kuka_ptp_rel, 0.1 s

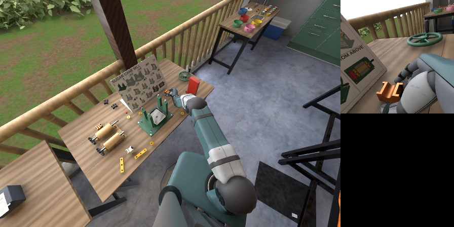R joints -41 86 61 -30 67, 622 530 772, 10 81 -58, 99 -12 0, 31, tips 16 15 124, 15 78 126, 6 44 73. Torso joints 692. Base. Head 26 61. Camera -1 202 1626, 44 21 -87, 44 -90 0

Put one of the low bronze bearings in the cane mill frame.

GRIP(24.2)
SET_thumb({thumb_x -0.1, thumb_y 3.4, thumb_z 0.0})
SET_index({index_x -0.1, index_y -2.7, index_z 0.0})
SET_middle({middle_x 0.0, middle_y 0.1, middle_z -1.1})
